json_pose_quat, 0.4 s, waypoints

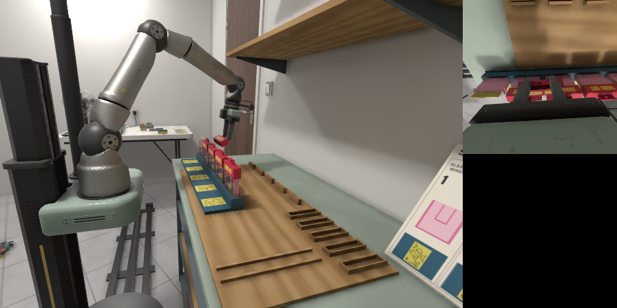R 492 193 174, -16 -2 -99, 9 -100 1, 39. Base. Camera 221 -783 364, 28 93 -26, 96 -28 3
{"arm": {"position": [0.492, 0.193, 0.174], "rotation": [0.007, 0.996, 0.046, -0.079], "gripper": 0.039}, "base": [0.000, 0.000, 0.000]}

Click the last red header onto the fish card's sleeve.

{"arm": {"position": [0.458, 0.261, 0.230], "rotation": [0.000, 0.979, 0.031, 0.201], "gripper": 0.030}}
